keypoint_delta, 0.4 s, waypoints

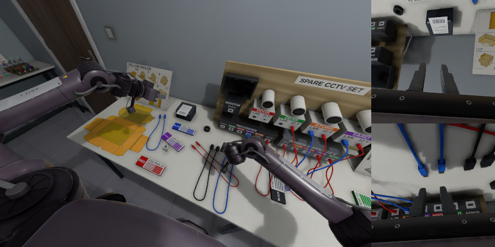R 255 585 359, 34 77 54, -85 0 52, 24. L -119 346 518, 50 62 61, -78 0 63, 25. Base. Head 24 46. Camera 659, 0 72 69, 100 0 0

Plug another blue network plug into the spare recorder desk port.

R478520503499499502499499501 L500501500 B500500500
